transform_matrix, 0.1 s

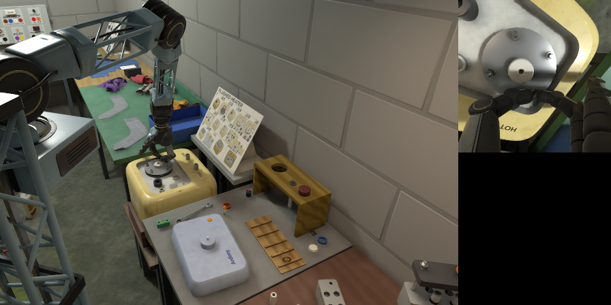R 779 -33 28, 5 12 -99, 36 92 13, 5, tips 0 -15 158, 30 106 172, 0 13 161, -30 99 175. Camera -456 -644 878, 83 19 -52, 23 -97 0
matrix: -0.930 0.364 0.049 0.779 0.367 0.923 0.116 -0.033 -0.003 0.126 -0.992 0.028; gripper: 0.005; thumb: 0.000 -0.015 0.158; index: 0.030 0.106 0.172; middle: 0.000 0.013 0.161; ring: -0.030 0.099 0.175

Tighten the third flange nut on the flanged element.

matrix: -0.931 0.361 0.046 0.779 0.364 0.924 0.118 -0.033 0.000 0.126 -0.992 0.027; gripper: 0.000; thumb: 0.000 -0.013 0.157; index: 0.030 0.108 0.171; middle: 0.000 0.009 0.159; ring: -0.030 0.101 0.173
